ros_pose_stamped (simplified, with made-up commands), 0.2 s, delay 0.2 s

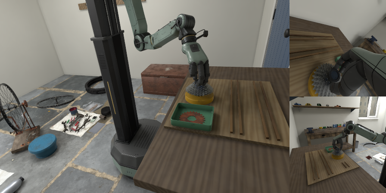R 514 -294 960, -1 1 -100, 51 -86 -1, 46, tips 19 23 149, 31 88 150, 6 88 150, -13 50 70. Base. Camera 599 -1045 1298, -38 79 -48, 92 37 -12
pose: {position: {x: 0.5144, y: -0.2939, z: 0.9600}, orientation: {x: -0.964, y: -0.266, z: 0.006, w: 0.004}}
gripper: {position: 0.0455}
thumb: {thumb_x: 0.0191, thumb_y: 0.0234, thumb_z: 0.1487}
index: {index_x: 0.0309, index_y: 0.0884, index_z: 0.1502}
middle: {middle_x: 0.0060, middle_y: 0.0876, middle_z: 0.1497}
ring: {ring_x: -0.0134, ring_y: 0.0505, ring_z: 0.0699}
base: {forward: 0.0000, left: 0.0000, turn_left: 0.000}

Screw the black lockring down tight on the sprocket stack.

pose: {position: {x: 0.5201, y: -0.2919, z: 0.9609}, orientation: {x: -0.860, y: -0.511, z: 0.000, w: 0.001}}
gripper: {position: 0.0456}
thumb: {thumb_x: 0.0192, thumb_y: 0.0235, thumb_z: 0.1487}
index: {index_x: 0.0309, index_y: 0.0886, index_z: 0.1502}
middle: {middle_x: 0.0076, middle_y: 0.0890, middle_z: 0.1500}
ring: {ring_x: -0.0134, ring_y: 0.0506, ring_z: 0.0700}
base: {forward: -0.0001, left: 0.0000, turn_left: 0.000}
